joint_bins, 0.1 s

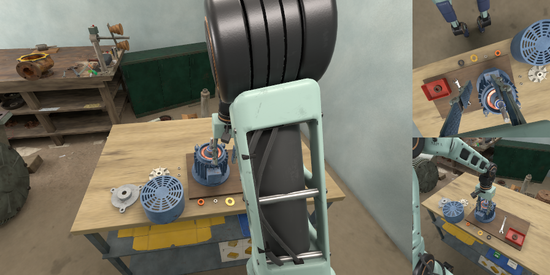R joints -27 22 -32 109 14 53 -11, 475 2 199, 0 -1 -100, 1 100 -1, 54. Torso joints 384. Base. Head -7 40. Camera 4 125 710, 76 -9 -65, -11 -99 0

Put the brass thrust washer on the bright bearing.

131 129 130 139 131 116 123 99 128 128 128 128 128 128
